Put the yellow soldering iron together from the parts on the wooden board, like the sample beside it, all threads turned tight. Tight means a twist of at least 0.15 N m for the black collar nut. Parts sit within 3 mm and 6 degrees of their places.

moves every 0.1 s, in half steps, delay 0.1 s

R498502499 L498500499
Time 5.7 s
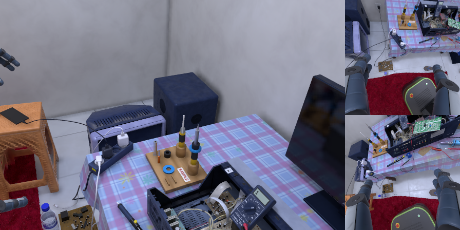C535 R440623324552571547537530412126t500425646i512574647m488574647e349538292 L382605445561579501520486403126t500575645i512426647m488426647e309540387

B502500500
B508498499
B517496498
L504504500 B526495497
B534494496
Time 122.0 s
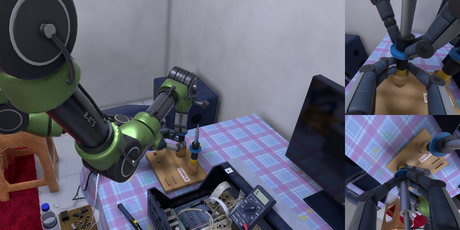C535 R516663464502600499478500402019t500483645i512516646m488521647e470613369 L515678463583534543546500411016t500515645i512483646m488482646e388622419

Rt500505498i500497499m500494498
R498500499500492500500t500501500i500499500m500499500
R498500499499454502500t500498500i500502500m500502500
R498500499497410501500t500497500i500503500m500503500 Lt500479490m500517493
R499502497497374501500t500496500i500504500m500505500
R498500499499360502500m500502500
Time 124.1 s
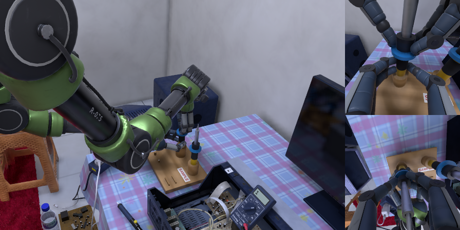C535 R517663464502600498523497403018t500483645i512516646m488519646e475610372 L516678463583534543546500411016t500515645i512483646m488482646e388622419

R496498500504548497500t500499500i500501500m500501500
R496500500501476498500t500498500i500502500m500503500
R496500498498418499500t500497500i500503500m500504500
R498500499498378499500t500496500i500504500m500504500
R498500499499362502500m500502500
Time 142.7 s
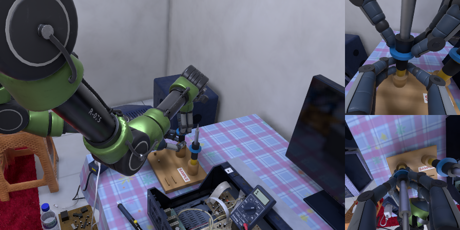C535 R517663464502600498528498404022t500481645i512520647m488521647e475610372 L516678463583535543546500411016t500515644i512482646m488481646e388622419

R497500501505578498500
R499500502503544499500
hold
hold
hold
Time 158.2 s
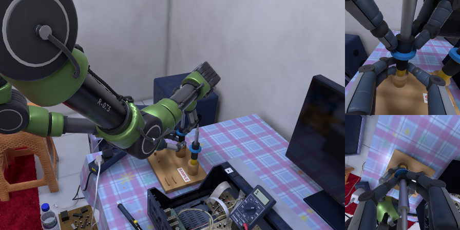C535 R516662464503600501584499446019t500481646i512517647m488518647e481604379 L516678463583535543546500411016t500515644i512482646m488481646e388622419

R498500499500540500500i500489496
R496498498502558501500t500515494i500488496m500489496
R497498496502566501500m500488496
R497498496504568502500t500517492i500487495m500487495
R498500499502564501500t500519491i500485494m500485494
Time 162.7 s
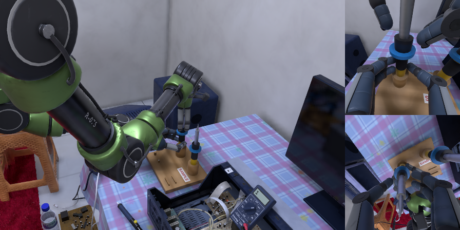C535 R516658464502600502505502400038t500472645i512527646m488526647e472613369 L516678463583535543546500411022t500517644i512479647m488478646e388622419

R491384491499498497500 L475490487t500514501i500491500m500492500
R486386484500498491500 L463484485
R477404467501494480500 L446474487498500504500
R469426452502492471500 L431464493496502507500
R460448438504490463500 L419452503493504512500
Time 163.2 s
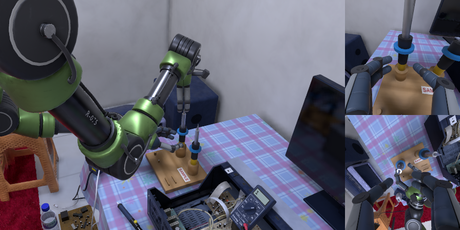C535 R514634461509600503507502400038t500472645i512527646m488527647e472612370 L509675461583536543546500411045t500531645i512470647m488469646e382623417

R455462431505488457500 L412444512494506515500
R453470426504488454500 L411440519493506517500
R453472426503486452500 L415444519492504519500
R455474427502486454500 L431456515493504514500
R459476433503488456500 L449468511494502511500
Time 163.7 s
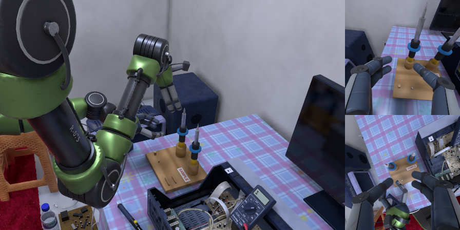C535 R506626447538592508516502401038t500472645i512527646m488527647e461619356 L492664463580546537542500409045t500532645i512470647m488469646e370622409

R467482446503490465500 L471482507
R476488460502494474500
R485494476501496485500 L496498500
hold
hold
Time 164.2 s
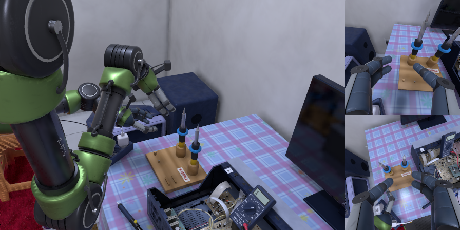C535 R501623438556582512522500402038t500472645i512527646m488527647e454622342 L487660464579550536542500409045t500532645i512470647m488469646e367622406

hold
hold
hold
hold
L501500498
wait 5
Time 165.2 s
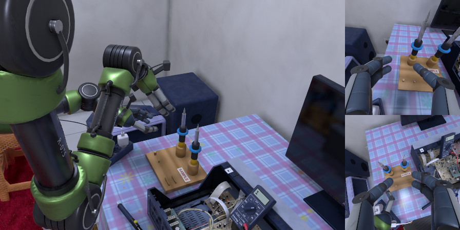C535 R501623438556582512522500402038t500472645i512527646m488527647e454622341 L488660464579550536542500409045t500532645i512470647m488469646e367622406

hold
hold
hold
hold
hold
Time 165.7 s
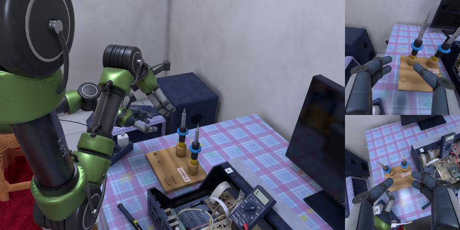C535 R501623438556582512522500402038t500472645i512527646m488527647e454622341 L488660464579550536542500409045t500532645i512470647m488469646e367622406

done
